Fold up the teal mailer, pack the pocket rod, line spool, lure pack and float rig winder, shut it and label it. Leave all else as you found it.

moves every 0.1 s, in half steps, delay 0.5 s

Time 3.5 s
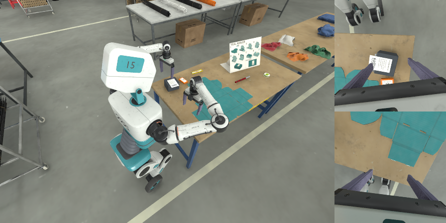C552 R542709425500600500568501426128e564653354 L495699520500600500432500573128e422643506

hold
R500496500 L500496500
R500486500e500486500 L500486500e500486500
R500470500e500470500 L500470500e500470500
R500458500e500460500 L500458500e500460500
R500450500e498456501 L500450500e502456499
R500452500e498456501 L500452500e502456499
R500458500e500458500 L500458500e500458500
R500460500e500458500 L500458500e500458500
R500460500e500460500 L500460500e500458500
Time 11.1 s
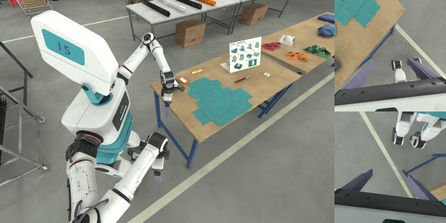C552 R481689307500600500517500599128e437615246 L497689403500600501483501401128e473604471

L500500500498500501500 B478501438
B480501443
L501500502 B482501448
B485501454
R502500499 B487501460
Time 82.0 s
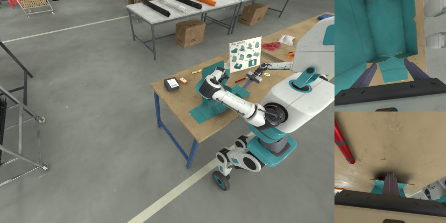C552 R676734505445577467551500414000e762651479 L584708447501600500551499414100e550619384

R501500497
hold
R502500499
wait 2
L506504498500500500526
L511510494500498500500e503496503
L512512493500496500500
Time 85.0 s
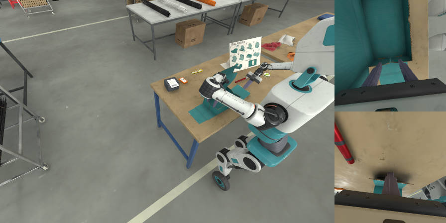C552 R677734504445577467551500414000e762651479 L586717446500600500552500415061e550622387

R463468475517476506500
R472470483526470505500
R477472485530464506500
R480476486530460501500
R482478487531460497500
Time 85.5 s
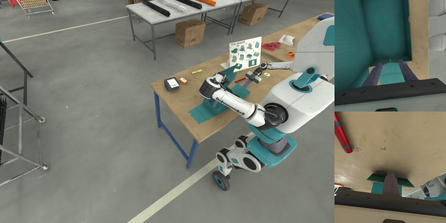C552 R669729499445576465558505418000e761649480 L586717446500600500552500415061e550622387

R482478487530460495500
R481478488530460495500
R480480486528458494500
R481482484525458493500
R481482484524458491500e463480520
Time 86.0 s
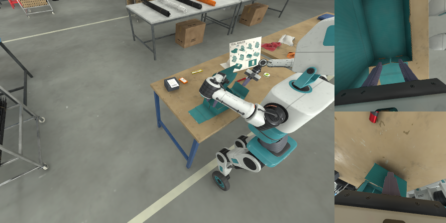C552 R664721496454584471580525446000e759646482 L586717447499600501552501415061e550622386

R480484486526458488500e456476521
R477486483524456489500
R474488482519454489500
R473490480517454489500
R471492479517454489500
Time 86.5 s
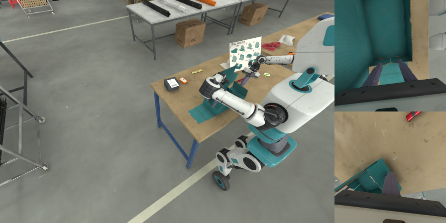C552 R659715493469593480595529487000e752642486 L586717446500600500552500414059e550622387

R467496476515452490500
R465500475512456491500
R477504483507472495500
hold
hold
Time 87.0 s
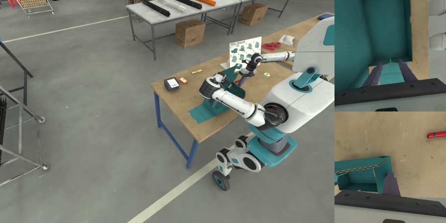C552 R652711488484598490593518533000e737637491 L586717446500600500552500415059e550622387

R501506497
hold
hold
R513510500496502501540
R524514502494504507540
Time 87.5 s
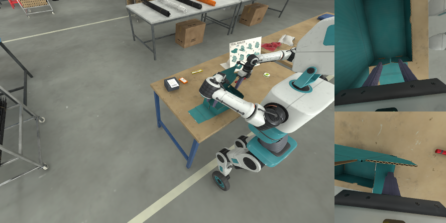C552 R647710485489599494584512553000e729636493 L586717446500600500552500415059e550622387

R531518503492504507540
R526518501491502510540
R497522486487500516540e533518492
R469526473482500522536e514520497
R451524467487500516500
R447520467
R450518470504500492500
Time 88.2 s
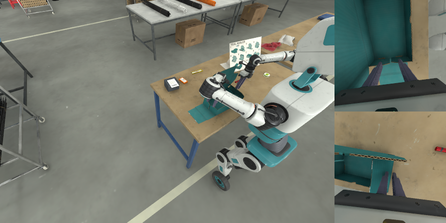C552 R652711486483598492584519550036e739639491 L586717446500600500552500415059e550622387

R463522480510500481500
R482524492514500475500 L500516496
R501528502517500470500
R512538510518500470500
R520548514515500473500
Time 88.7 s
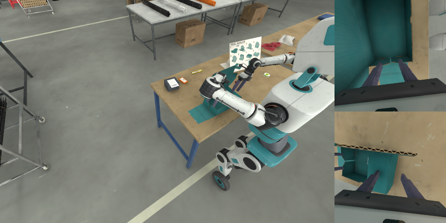C552 R642716479471594483581533548080e733642492 L586717446499600500552501415060e550622387

R525550514509500484500
R525544514
R517526511
R506510504
hold
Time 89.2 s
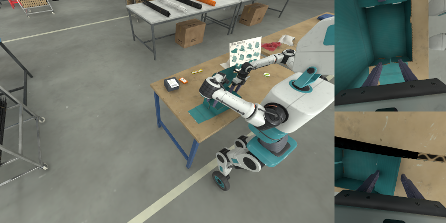C552 R640724478495600497586505551080e714640493 L586717446500600500552500415060e550622387

hold
R499502503500500500460
R499502503500500500460
R499502503501500497460
R501500502501500497460
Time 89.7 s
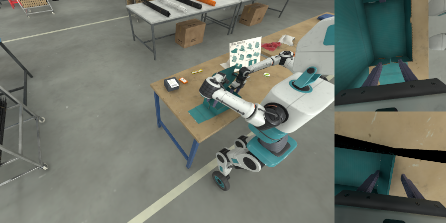C552 R645731481500600500586500550080e716643493 L586717446500600500552500415060e550622387

R501500502500500500460
R501500502500500500460
hold
hold
hold
R495494498e494490500
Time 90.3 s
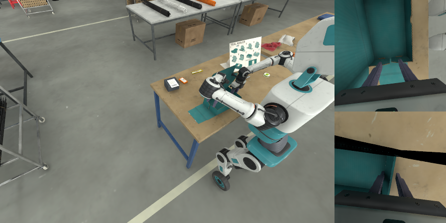C552 R644731481500600500586500551041e715643493 L586717446500600500552500415060e550622387

R495490498
R495492498
hold
hold
hold
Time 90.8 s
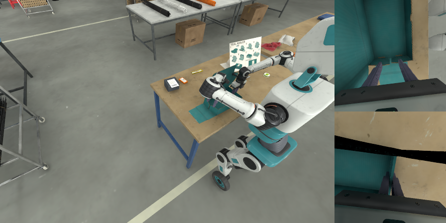C552 R645731481500600500587500550009e716642493 L586717446500600500552500415060e550622387

hold
R495498498497498503506 L499516498499500498506
hold
hold
hold
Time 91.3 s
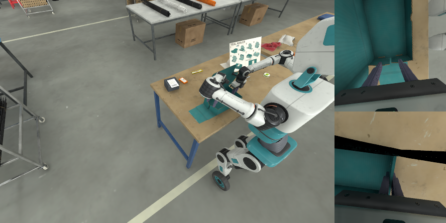C552 R645730481502600501587498550008e715641493 L586717446500600500552500415060e550622386

hold
R495498498 L500518496
L500510496
R496502500 L505478496
R497506499 L515446494501498497500
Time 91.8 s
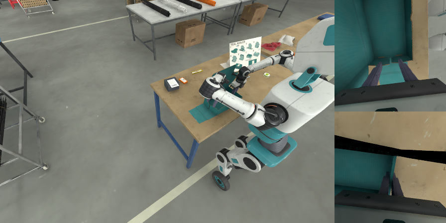C552 R645730481501600501587498550009e715641493 L586717446500600500552500415065e550622386

R504508499 L539442500511484489500e496472474
R504508500 L563464504519468482500e491484471
L573480507521460477500e490492474
L576484510523458476500
L576484510523456476500
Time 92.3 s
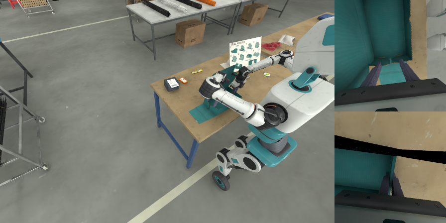C552 R645731481501600500586499551009e715642493 L587712446501600501553500415066e550620385

L571486507523458476500
L544490505513474484500
hold
hold
hold
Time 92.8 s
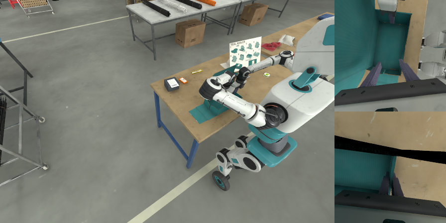C552 R645732481500600500586500551009e716642493 L607705448516596524580502440066e548616379

hold
hold
L498502501
hold
hold
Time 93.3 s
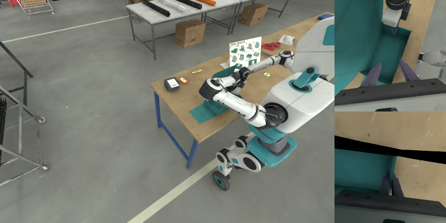C552 R645732481500600500586500551009e716642493 L613703448519593532586500450066e548616378

hold
L537502520509498495496
L576504544517498489500
L592504551521500488500e531508565
L590502552521500488500e530516563
L589502550521500488496e528534562
L587506550523500487500e527550560
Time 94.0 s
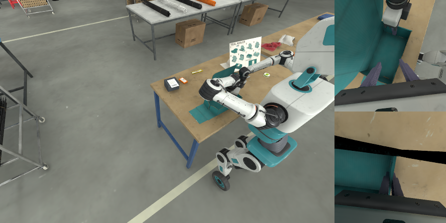C552 R645732481500600500586500551009e716642493 L613704449519593533587500450066e549617380

L585516549525500486496e526572557
L576524544527500486500e521590545
L557532532519502489496
L525540516509502495500
R499506498 L501536504504502499496
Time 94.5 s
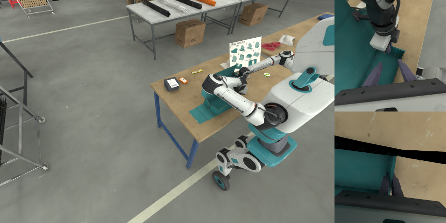C552 R645732481500600500586500551009e716642493 L638705463529582549587500450058e557624398

R502510499 L494526496
R502514499 L492524495500500500496
R502518499 L487534494
R502522499 L483544494497498503496e497514497
R502526499 L480552493e500514500
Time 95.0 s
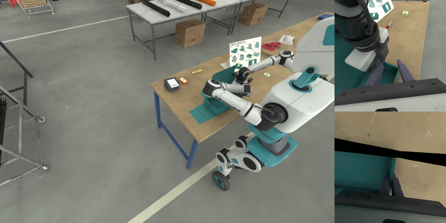C552 R645732481500600500586500551009e716642493 L652713470535571561587500450047e561642405

R502530499 L476554494490496508496e503512503
R502532499 Le507512506
R502532499499500498506 L473554495490496512496
R502532499
L471554496490496512496
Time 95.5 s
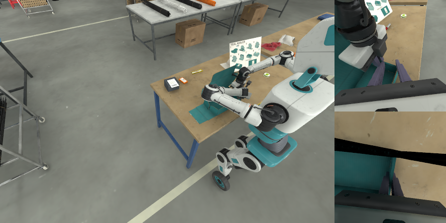C552 R645732481500600500586500551009e716643493 L652714470539567564586499449040e559646403

R502528499
L469554497489494515496
hold
L468554499489494515496
hold
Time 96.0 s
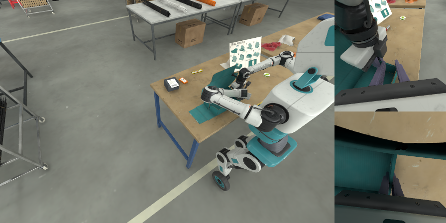C552 R645733481499600501586500551009e715644493 L653714469541565564585497448032e558648401

L466554500489494517496
hold
L464554501490494514496
hold
L464554501489492515496
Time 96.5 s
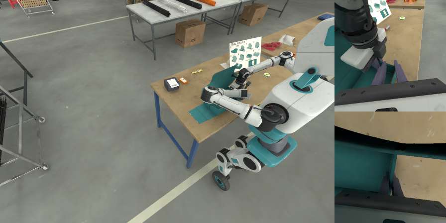C552 R645734481499600501586500551009e715644493 L654714469542565563585496448028e558648402

hold
hold
L464554501491494516500
hold
hold
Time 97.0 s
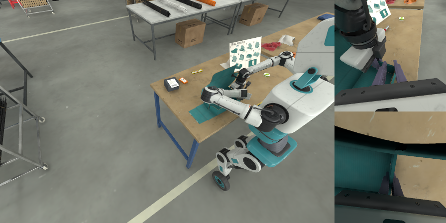C552 R645734481499600501586500551009e715644493 L654714469542565563585496447025e558648402

hold
L464554501489492515506
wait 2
R502518499 L464538501490494514500
R502514499 L464514501e508468510
R506510500 L470492505e507450512
R511504500 L479468508497496510506e507448506
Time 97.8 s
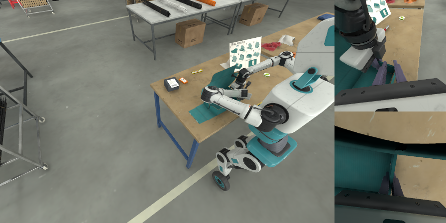C552 R645734481499600501586500551009e715644493 L654714469542566563585496448025e558647402

R511504502499496498506 L489466504500498506506
R504502500499498498506 L498484501500500500506
L498498501500500500506
L500502500500500500506
L502502499500500500506
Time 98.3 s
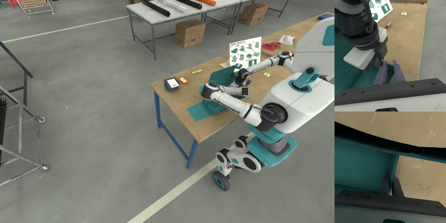C552 R645734481500600500587500550009e715643493 L649711469536571561587499450019e559639403

L502502499500500500506
L500502500500500500506
L500502500500500500506
L500502500500500500506
L500502500500500500506
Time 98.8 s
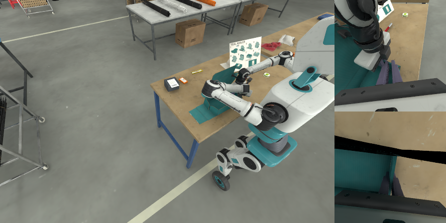C552 R645734481500600500586500551009e716643493 L650708469536571561587500450010e559637403

L500500500500500500506
L500500500500500500490
hold
R500504500 L498502501
hold
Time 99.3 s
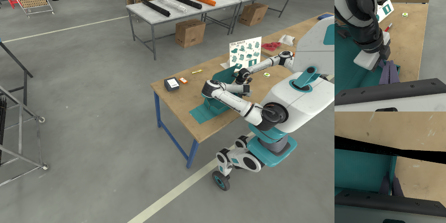C552 R645734481500600500586500551009e716643493 L650709469536571561587500450000e559637403

hold
L507518506
L511532511
R500508500 L505532507
R500512500 L497526497
R500516500 L492526495
R500520500 L492534495
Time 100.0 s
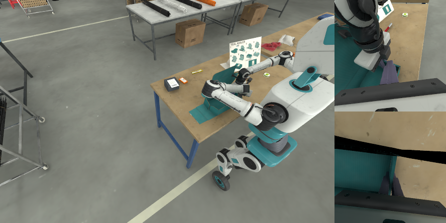C552 R645734481500600500586500551009e716643493 L650709469535571561587500450000e559639403

R500524500 L492538495496498501500e500516500
R502528499 L489544493
R502528499 L490542495
R502528499 L492540496
R502528499
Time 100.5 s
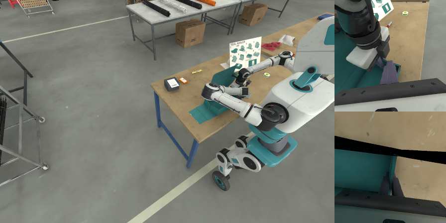C552 R645734481500600500586500551009e715643493 L650714470536569562586500450000e559645403

R502528499
hold
R502528499
hold
hold
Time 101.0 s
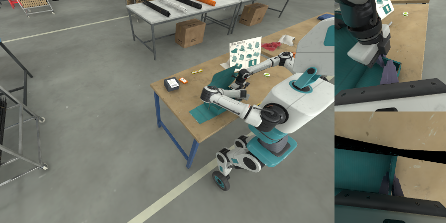C552 R645736481500600500586500551009e716645493 L649717469537568564587500450000e558647401

R502522499 L500508500
R502516499 L503484501
R502512499e496506500 L510460505e513448517
R502506499e496500500 L511450507
Re494494500 L504468505
L501490502
R502506499499500498500
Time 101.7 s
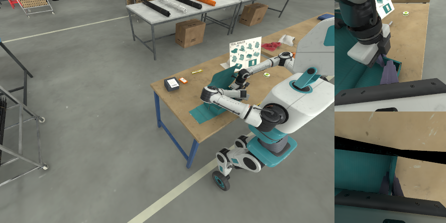C552 R645736481500600500586500551009e716645493 L649717469536570562587500451000e558645402

hold
hold
L505518502
L508534505
R502510499 L503534503
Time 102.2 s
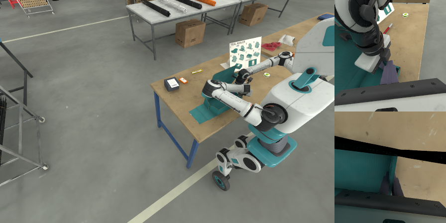C552 R645736481500600500586500551009e716644493 L650708470535571561587500451000e560637404

R502512499 L496526500
R502516499 L492528496
R502520499 L489536493
R502524499 L486544492e502516499
R502528499 L484552491
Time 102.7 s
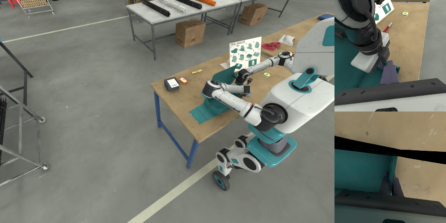C552 R645736481499600500586500551009e715644493 L652713471535571561587500450000e561642405

R502532499 L484554491
R502534499
R502538499
R502540499 L484554491
hold
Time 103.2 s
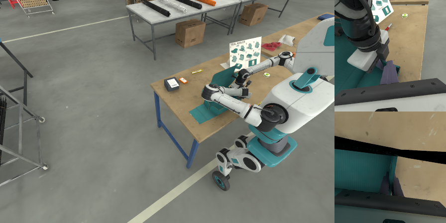C552 R645736481500600500586500551009e715644493 L652714471537567564586500450000e559646403

hold
hold
hold
hold
hold
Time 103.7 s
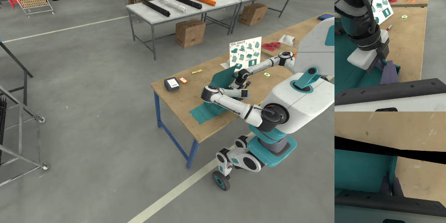C552 R645736481500600501586500551009e715644493 L651714470538565565586500449000e558647402

hold
hold
hold
R500524500499500498490 L501498504
R500510500 L501464504
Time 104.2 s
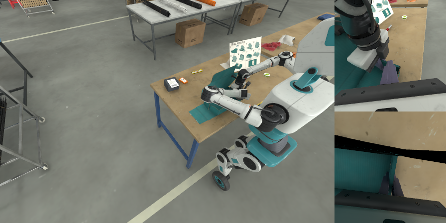C552 R645736481500600501586500551009e715644493 L651714470538566565586500450000e558647402

R500506500 L480444493491502505500e498416494
L443454468488500509500
L417472454485500510500
L405488446481500511500e464428426
L402492445481500511500e470428420
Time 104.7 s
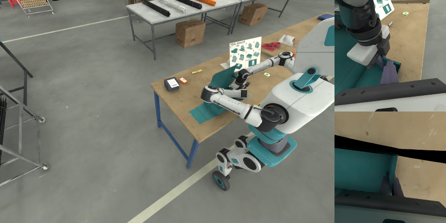C552 R645736481499600500586501551009e716644493 L650715469536570562587499451000e559643403

L400492444481500511500e475438416
L399494446481504511500e478454414
L398498451481508511500
R502506499 L396504456482514513500
L395508458482522515500
